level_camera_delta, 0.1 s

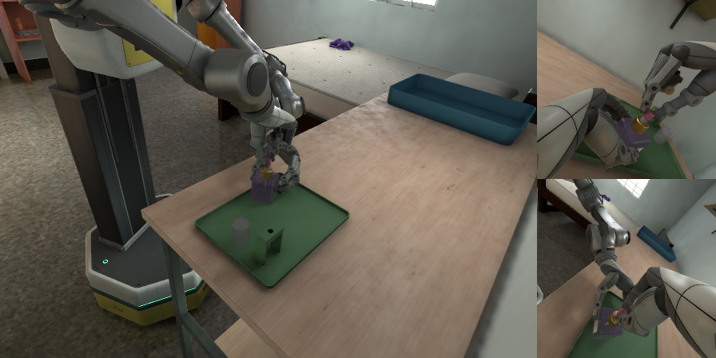R 30 363 570, 1 100 1, 68 -1 73, 4, tips 16 35 134, 17 62 135, 7 49 68, -11 47 60. L 35 428 576, -42 38 -83, -89 0 45, 47, tips 13 -17 134, 25 -80 135, 7 -79 135, -10 -78 131. Camera 478, 5 59 80, 100 -8 0

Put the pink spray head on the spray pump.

R500502499500498500496t500506499i501494498r500500500 L500500500500500500486t497465491i499520495m499510497r500505499
